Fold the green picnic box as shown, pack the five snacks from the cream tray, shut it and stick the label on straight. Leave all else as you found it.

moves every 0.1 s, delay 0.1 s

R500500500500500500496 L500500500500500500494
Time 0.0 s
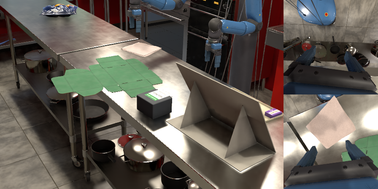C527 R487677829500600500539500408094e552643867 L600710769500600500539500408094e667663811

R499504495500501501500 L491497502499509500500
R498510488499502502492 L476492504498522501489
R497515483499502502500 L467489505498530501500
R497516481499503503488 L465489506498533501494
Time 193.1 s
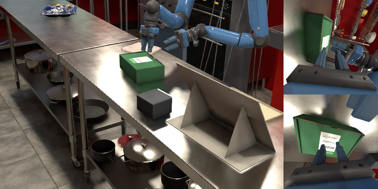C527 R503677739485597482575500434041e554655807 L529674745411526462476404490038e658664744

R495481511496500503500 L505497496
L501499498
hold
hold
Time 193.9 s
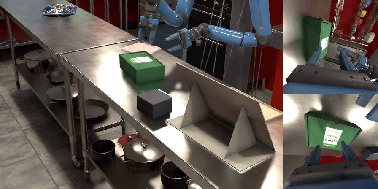C527 R501668743481595477575499434066e554656810 L532672742411526462476403490057e661663744

hold
hold
hold
hold
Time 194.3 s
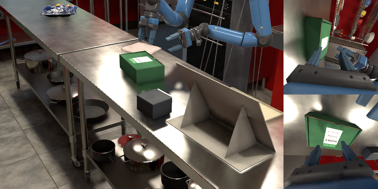C527 R501668743481595477575499434066e554656810 L532672743411526462476403490057e661663743

hold
hold
hold
hold
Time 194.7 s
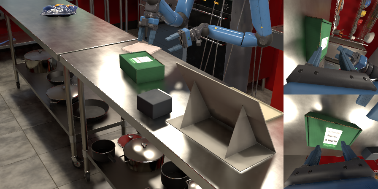C527 R501668743481595477575499434066e554656810 L532672743411526462476403490057e661663743

hold
hold
hold
hold
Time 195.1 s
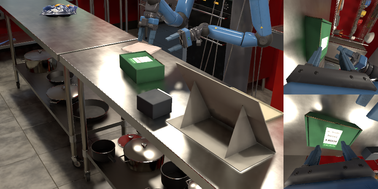C527 R501668743481595477575499434066e554656810 L532672743411526462476403490057e661663743

done
